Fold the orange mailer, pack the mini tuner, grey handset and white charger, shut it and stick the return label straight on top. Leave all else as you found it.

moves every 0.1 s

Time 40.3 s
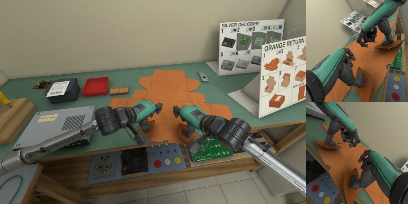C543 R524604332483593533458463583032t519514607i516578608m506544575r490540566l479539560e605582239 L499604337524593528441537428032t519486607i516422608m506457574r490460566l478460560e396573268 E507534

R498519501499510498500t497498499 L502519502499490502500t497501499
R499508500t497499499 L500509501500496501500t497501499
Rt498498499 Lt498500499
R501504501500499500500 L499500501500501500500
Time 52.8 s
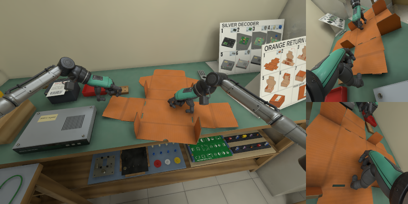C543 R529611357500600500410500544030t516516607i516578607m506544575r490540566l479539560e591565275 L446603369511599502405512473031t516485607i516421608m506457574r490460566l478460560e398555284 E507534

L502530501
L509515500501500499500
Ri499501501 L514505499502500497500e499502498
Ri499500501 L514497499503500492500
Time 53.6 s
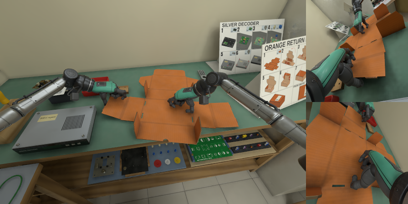C543 R529611357500600500410500544031t516515607i516579608m506544575r490540566l479539560e591564275 L454605368529595509409530473031t516485607i516422608m506457574r490460566l478460560e398560281 E507534

L522454493502490494500
L530449490501487498500
Rt501499500 L538451488500485499500e485478493
L547458487500484500500t501499500
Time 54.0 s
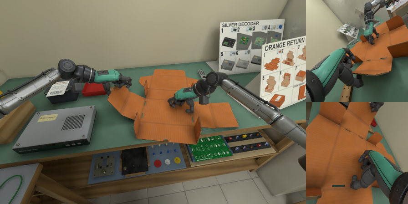C543 R529611357500600500410500544031t516515607i516579608m506544575r490540566l479539560e591564275 L464589366532593515415536462031t515485607i516422608m506457574r490460566l478460560e391554277 E507534

L553466487500484500500
Rt501500500 L558479486499486499500
L560491486499487499500
L558503488498489499500t507498499r500501501
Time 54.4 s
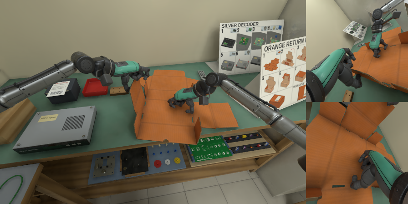C543 R529612357500600500410500544031t516515607i516579608m506544575r490540566l479539560e591565276 L487575361528593523425536444031t511485608i516422608m506456574r490459566l478460560e394550282 E507534

L554510490499491499500
Ri499500500 L536508495499494499500t508498498
L515501498
L492487502t510496497
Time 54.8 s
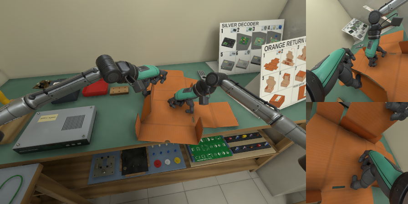C543 R529611357500600500410500544031t516515607i516578607m506544575r490540566l479539560e591565275 L502578358526593524429535439033t511486609i516422608m506455575r490460566l478461560e401553288 E507534

L478474504m500502498
L468466505t510496496
L464469506t502500499
L475480505t497502501e486486491
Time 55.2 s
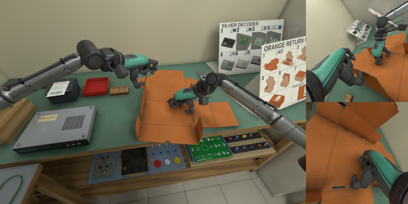C543 R529612357500600500410500544031t516515607i516578607m506544575r490540566l479539560e591565275 L491566359527593524430536438027t521481606i516422608m506457574r490460567l478461560e395548284 E507534

L489492503t495503501m500499501
hold
hold
Ri500500501
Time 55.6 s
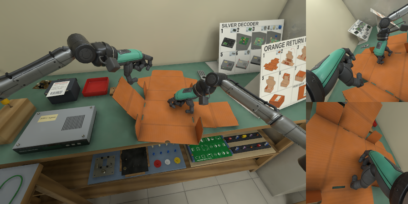C543 R529612357500600500410500544031t516515607i516578607m506544575r490540566l479539560e591565275 L488564359527593524431536438030t516484607i516422608m506456575r490460567l478461560e393546283 E507534

Rt500500501
Rt500501500
Rt500501500 L500501502
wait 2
Rt500499500
Rt499499500
hold
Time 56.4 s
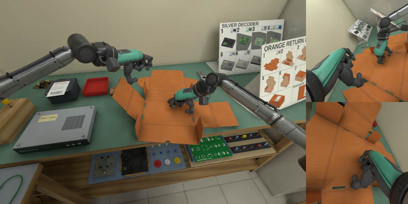C543 R529612357500600500410500544030t516516607i516578608m506544575r490540566l479539560e591565275 L488564360527593524431536438030t516484607i516422608m506456575r490460567l478461560e393546283 E507534

Ri499501500 L500501501t500501501i500498501
Lt501508508i499488505m500497510r500500503l501501501
Lt501523512i501469505m498479531r499492525l501501512
Lt500537507i504461501m498439539r495459547l497483538
Lt498543491i505466495m498426523r494422537l492442540
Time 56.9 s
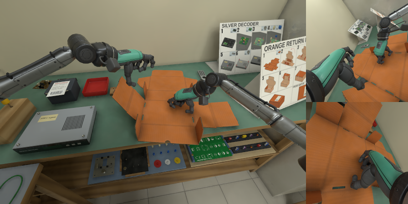C543 R529612357500600500410500544030t516516607i516578607m506544575r490540566l479539560e591565275 L488564360527593524431536438078t517506619i517392614m504434608r488452595l479461576e393546283 E507534

Lt497530488m500435501r499419511l488419513
Lt499514489i502490496r503453494l491436489
Li501495498r503484493l499470483
Ri500501501 Lm500497498r501493495l502491491
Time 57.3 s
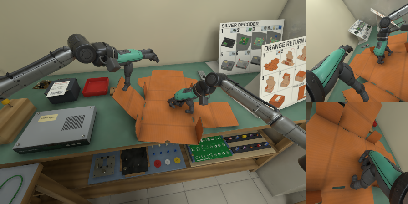C543 R529612357500600500410500544030t516516607i516578607m506544575r490540566l479539560e591565275 L488564360527593524431536438096t515536607i521371607m504370609r486375608l468380590e393546283 E507534

R503499499 Lt500496504i500504504m500506505r501502503l504505505
R508484498 Lt500490509i500511509m500512510r500509508l503509509
R519469496500499501500 Lt500489509i500513510m500512510
R534460491500498501500e526483490 Lt500489507i500513509m500513509r500511508l501509507
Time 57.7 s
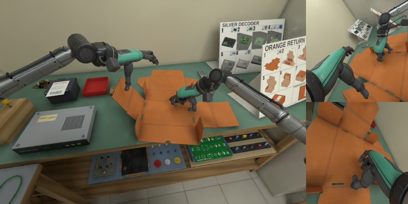C543 R532606356500600500410500544031t515515607i516579608m506544575r490540566l479539560e594563274 L488564359527593523431536438096t515528614i521380615m504380617r487381614l472386595e393546282 E507534

R547464486i500499499 L505502500499504503500t500493504i500512508r500510507l500505504
R554469486500498501500 L517508504496511508500t500495502i500505503m500506503r500504503l500504503
R558480488501500502500 L529512508493517512500t500496502i500505502m500504502r500504502l500502501
R562494491501502504500 L534515510492520514500t500495503i500502501
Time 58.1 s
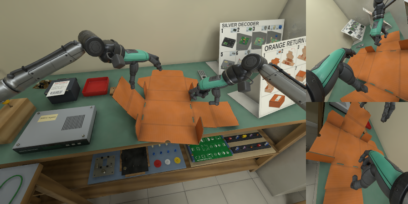C543 R553593351499600501409498542031t515515607i516578607m506544575r490540566l479539560e606557267 L494567361521597515420526446096t515519619i521390622m504389623r487388619l472392600e401546290 E507534

R564507493502503505500 L533516509492520514500t500498501i500504502
R562516493502504505500 L531518508493519513500t500491502i500509503m500505501
R553524494502503504500e512502481 L528523507495517510500t500499501i501500500m500501500
R539533496501502503500 L525531507498514506500t500493502i500502500m500502500
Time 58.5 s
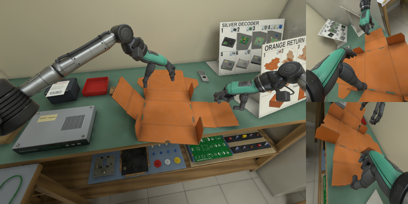C543 R576599349492600504412491546031t515515607i516578607m506544575r490540566l479539560e613558256 L505575364505600502406506468096t515513621i521396624m504393624r487390620l472393600e421545301 E507534

R522536498 L522537508499512504500t500502500i500495499m500498500
R506532499 L520540508500511503500i500497499
R499522500 L518539506500510502500
R498511500 L513539504500506501500
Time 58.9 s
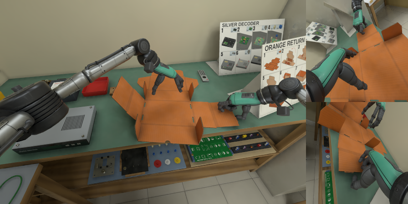C543 R582611348491599504412490547031t515515607i516578607m506544575r490540566l479539560e612562255 L513588367501600500402501482096t515514622i521392623m504391624r487390620l472393600e435549303 E507534

L509537502500503500500
L506537501e509512498
R496502500501500501500t501500500i500500501 L504534500e506510497
R490501501501500502500 L502530500e505510497
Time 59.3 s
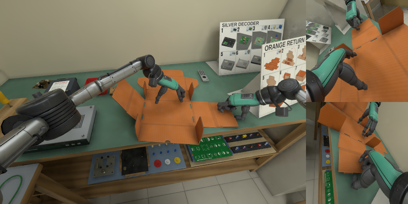C543 R581611348491599505412489547030t515515607i516578607m506544575r490540566l479539560e612562255 L517605367500600499401500486096t515514622i521395625m504391624r487390620l472393600e441554303 E507534

R485500501503500505500 L501521500
R485497501505500509500 L499514500
R488492501506500512500 Lm499498501
R491485502506500512500 Li500495497
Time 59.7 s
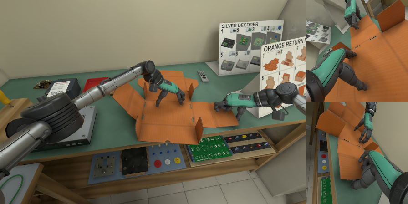C542 R577611349483598510414480546031t516515607i516578608m506544575r490540566l479539560e612564254 L517608368502600501401502486096t515515621i521395625m504392623r487390620l472393600e442556303 E507534

R490477502506502511500 Li500494497m499497501
R485468502504505508500 Li500493496
R479460503502509505500e512489489 Li500495497
R472454504501513502500 Li500497499m499496501
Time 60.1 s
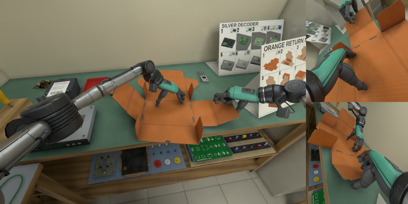C543 R570597350471594519421465550031t516515607i516578608m506544575r490540566l479539560e615563249 L517608368502600501401502486096t515515621i521393624m505393623r487390620l472393600e441556303 E507534

R465454504500515501500
R457457504500515501500 Li500498499m499495501
R450466505500515501500 Lm498495501
R444477505500514501500
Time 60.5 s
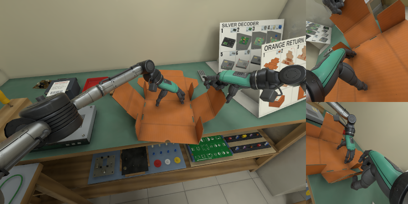C543 R556581350474593524431464563031t514515607i516578608m506544575r490540566l479539560e617557250 L517608368502600501401502486096t515515621i521392623m505393624r487390620l472393600e441556303 E507534

R442487506500512501500 Lm498494501
R443500506499509501500t505502499 Lm498494500
R455507505499507501500m500498499
R476506503t507502499 Lm499495499
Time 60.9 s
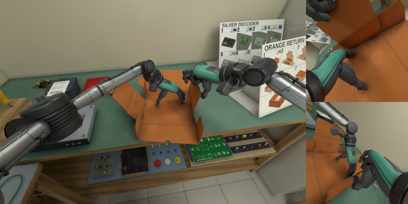C543 R533576352478593528441464573032t512515608i516578608m506545576r490540566l479539560e611559259 L517608368502600501401502486096t516515621i521391623m504389624r487390620l472393600e441555303 E507534

R498494501
R515476500t509503498m500498498
R520467495498502500500t509503498m500497497 L498512499t499499501m499500501
R515475486495506498500t503501499m500499499 Lm499501501
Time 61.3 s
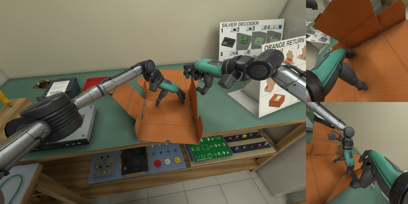C543 R535569351478593529443464574028t519517606i516578608m506543574r490540566l479539560e613557259 L517608368501600501401502486096t515515622i521391623m503387623r487390620l472393600e441555303 E507534

R499492475491511496500t500499500
R481507464488516493500t498498500m500501501 Lm500502501
R470519458486518492500t497498500e489500515 Lm500503502
R468529458488518494500t497499500e485506516
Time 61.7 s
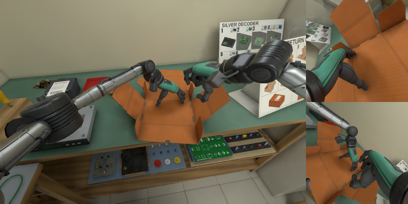C543 R532568339488597520454477586029t519517607i516578608m506543574r490540566l479539560e612555261 L517608368502600501401502486096t515516622i521391623m503387623r487390620l472393600e441555303 E507534

R471537462491518496500t498499500 Lm501504502
R473545464494517497500 Lt500499500m501505502
R477549470496515498500 Lm501506502
R483554479498512499500 Lt500498500m501506502
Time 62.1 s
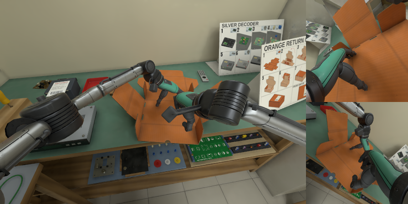C543 R520586321498599511478489597030t516516607i516578608m506543575r490540566l479539560e605563264 L518608368502600501401502486096t515516621i521391623m503388623r487390620l472393600e441556303 E507534

R490547488499508500500 Lm501507502
R496527495
R499509500 Lm501508502
Lt500496501
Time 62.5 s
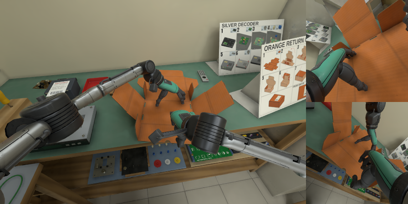C543 R517598317498599510485490598030t516516607i516578608m506543575r490540566l479539560e603569262 L517608368502600501401502486096t515517621i521391623m504388623r487390620l472393600e441556303 E507534

Lm501509502
Lm501510502
Lt499496501m501511503
R501500502 Lt499495501
R501501503 Lm501512503
Lm501513503
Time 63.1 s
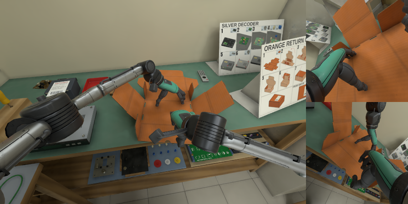C543 R518598318498599510485490598030t516516607i516578608m506543575r490540566l479539560e603569262 L517608368502600501401502486096t515516621i521391623m504387623r487390620l472393600e441555303 E507534

Lt499495502
Lm501514503
Lm501515503
R500502502 Lt499494502
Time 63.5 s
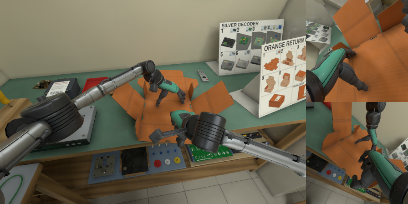C543 R518598318498599510485490598030t516516607i516578608m506543575r490540566l479539560e603569262 L518608368502600501401502486096t515517621i521391623m504389623r487390620l472393600e441556303 E507534

R499518502500501500500e500503498 Lt499493502m502515503
R499535502500502500500e499508493
R500539503 Lt499492502m502516503
R500529504
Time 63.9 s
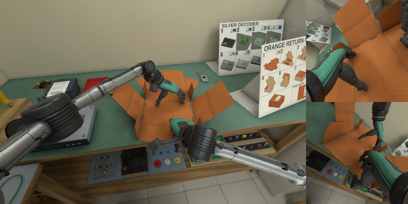C543 R517610318498599510486490599030t516516607i516578608m506543575r490540566l479539560e602571260 L518608368502600501401502486096t515517621i521391623m504390623r487390620l472393600e441556303 E507534

R500517503 Lt499492502
Lm501515503
hold
Ri500501501
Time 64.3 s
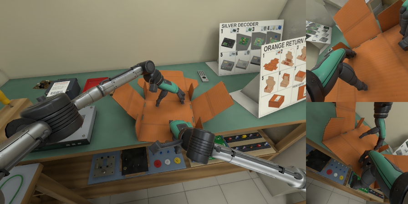C542 R517612319498599511487489598030t516516607i516578607m506543575r490540566l479539560e602573259 L517608369502600501401503486096t515515621i521391623m504393624r487390620l472393600e441556303 E507534

Lm501512503
R501503501503500500500
R504502503512500501500 Lm501509503
R506501505518500502500
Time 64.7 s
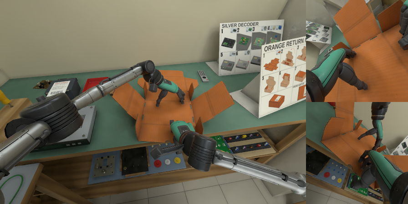C543 R518612320497598521487479597030t516516607i516579608m506543575r490540566l479539560e604573257 L517608369503600501401503486096t515514622i521391623m504394625r487390620l472393600e441556303 E507534

R505502508517500502500 Lm501508503
R503502511512500501500 Lt499495501m501508502
R502502514506500501500 Lm501507502
R502498513 Lt499496501m501506502
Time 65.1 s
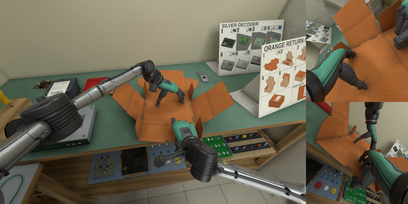C543 R519612324495593535488464593031t516515607i516579608m506543575r490540566l479539560e605575253 L517608369503600501401503486096t515513622i521391623m504394625r487390620l472393600e441556303 E507534

R501491509e501494506 Lt499497501m501505502
R501484506
R501479508 Lm500504501
R501476512498500500500 Lm500502501
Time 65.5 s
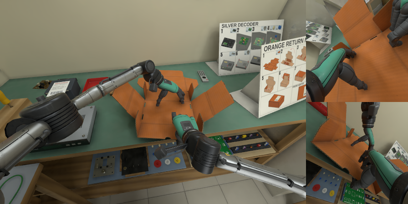C543 R519606326495593535487464593032t517514607i516579608m506543575r490540566l479539560e605572255 L518608369502600501401502486096t515515622i521391623m504396625r487390620l472393600e441556303 E507534

R501474518495500499500 Lt499497501
R502475524491500499500t499502499 Lm501500501
R502478530487500498500 Lm501499501
R502483532485500498500t498503499e488483528 Lm502498500
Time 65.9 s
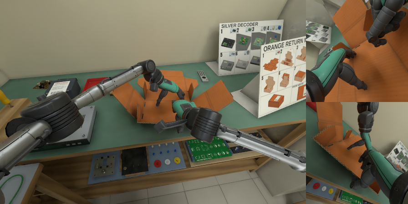C542 R520598333497597525487474596032t517514608i516579608m506543575r490540566l479539560e603568263 L517607369501600501401501486096t514514622i521391623m503395625r487390620l472393600e441555303 E507534

R502489531486500499500t498503499e486485526 Lm502498500
R502494525489500499500 Lm502497500
R501497515 Lt500498501m501496501
Rt498503498 Lm501496501
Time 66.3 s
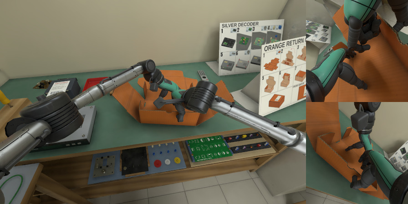C543 R520595341499599511486489598031t516515608i516579608m506543575r490540566l479539560e599564270 L517608369501600501401501485096t515513622i521391623m505394624r487390620l472393600e441555303 E507534

R500500503499500500500 Lm501495501
R501500503 Lt500499500
R501500503 Lt500500499m500495500
Lm500494500
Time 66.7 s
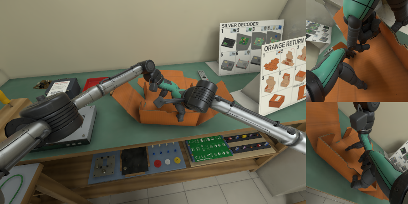C543 R520595341499599511486489599030t515516607i516579608m506543575r490540566l479539560e599564271 L517608369502600501401502486096t515513622i521391623m505393624r487390620l472393600e441555303 E507534

Lt500501499
Rt500501499i500496500 Lm500493499
R502501502499501500500t501500500i501495500
R503501500 Lt500501500m500494499
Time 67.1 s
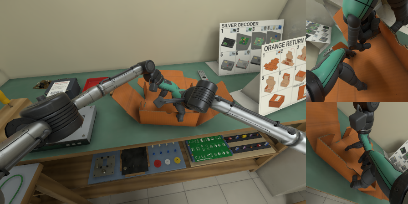C543 R521595341499599510487490599028t516516607i517575608m506543575r490540566l479539560e599564270 L517608368502600501401502486096t515514621i521391623m504391624r487390620l472393600e441555303 E507534

R503501499498502500500i501495500
R503502499498502500500t499500500i500495500
R502502499498503500500i500495500
R502502499498503500500i500495500 Lm500498501
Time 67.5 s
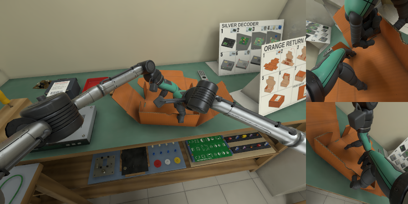C543 R521595340499600509490491599027t517515608i517570608m506543575r490540566l479539560e599564270 L517608368501600501401501486096t515514621i521391623m504389623r487390620l472393600e441555303 E507534

R501502499497502500500t499500500i501495500
R501502498497502500500i501495500 Lm500499501
R501502499498502500500t499500500i501495500 Lt501501500
R501502499498502500500i500495500 Lm500500501
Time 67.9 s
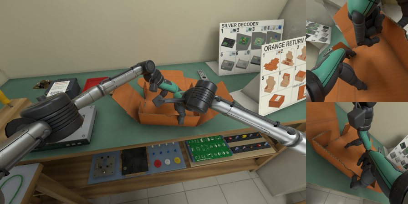C543 R522595338499600506493494600024t517514608i518563608m506543575r490540566l479539560e598564271 L517608368502600501401502486096t515515622i521391623m504389624r487390620l472393600e441555303 E507534

R501501499498502500500i500495500
R501501498498503500500i500495500
R501501498i501495500 Lm500500501
R501501499498502500500i501495500 Lm500501501
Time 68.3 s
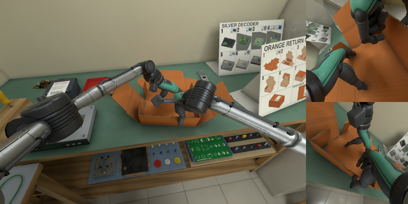C543 R522595337500600504497496600021t517514608i519557608m506543574r490540566l479539560e598564271 L517608368502600501401502486096t515515622i521391623m504389624r487390620l472393600e441556303 E507534

R502501501498502500500i501495500
R501501502498503500500t499500500i501495499
R501501502498503500500t499503500i500498498m500500499r500500499l500500499 Lt501500500
R500501502498502500500t499511499i501493495m500500497r500500497l500500498 Lm499502501
